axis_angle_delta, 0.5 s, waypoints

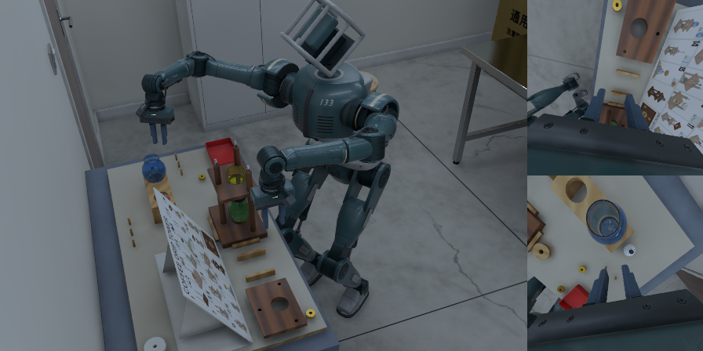R 495 -388 189, 15 10 -98, 50 -86 -1, 25. L 589 230 229, 0 0 -100, 87 -50 1, 36. Base. Camera 1401 987 1252, -57 -55 -61, -67 74 -5

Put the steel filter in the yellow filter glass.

right position: 2.7 -3.3 -8.5; rotation: -0.36 -0.87 -0.33 0.3
left position: 0.0 0.0 0.0
base: 0.0 0.0 0.0
